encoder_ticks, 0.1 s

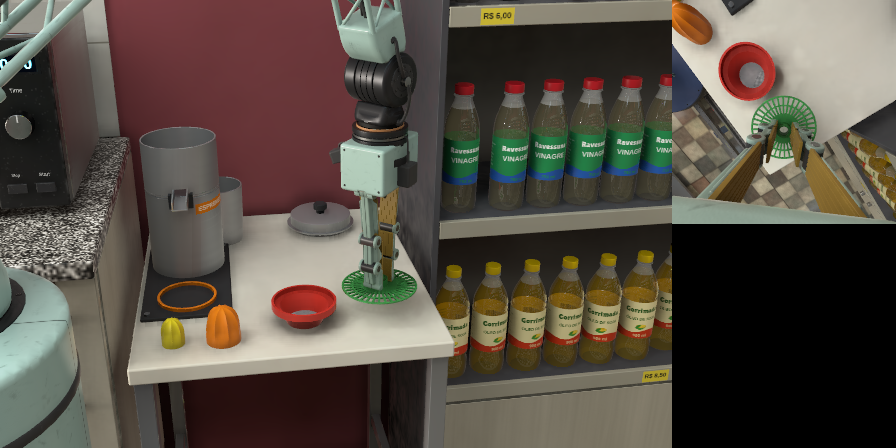R joints 49 52 110 1 17 80, 505 -553 84, 1 -1 -100, 76 -65 2, 27. Torso joints 165. Camera -703 -308 703, 91 -13 -40, -14 -99 -1
2611,2640,3305,2057,2237,2960,27,165

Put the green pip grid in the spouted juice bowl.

2587,2594,3312,2054,2284,2987,0,165
